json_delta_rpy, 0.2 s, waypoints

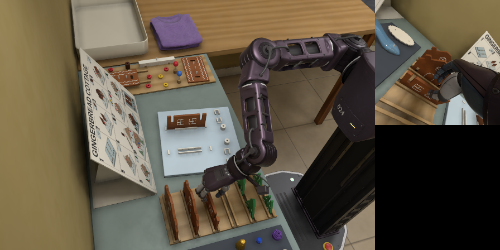R 564 92 946, 7 0 -100, 100 -6 7, 27, tips 13 20 104, 19 59 105, 5 59 105, -8 33 56, -18 33 50. Base. Camera 770 432 1750, -20 -58 -79, -96 27 5

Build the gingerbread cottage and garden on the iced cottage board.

{"arm": {"position": {"x": 0.1, "y": -0.7, "z": 0.4}, "rotation": {"roll": 0.0, "pitch": 0.1, "yaw": 0.0}, "thumb": {"thumb_x": 0.0, "thumb_y": -0.1, "thumb_z": -0.1}, "index": {"index_x": 0.0, "index_y": -0.1, "index_z": 0.0}, "middle": {"middle_x": 0.0, "middle_y": -0.1, "middle_z": 0.0}, "ring": {"ring_x": -0.1, "ring_y": 0.0, "ring_z": -0.6}, "little": {"little_x": -0.6, "little_y": 0.0, "little_z": -0.5}}, "base": {"forward": -0.2, "left": 0.1, "turn_left": 0.0}}
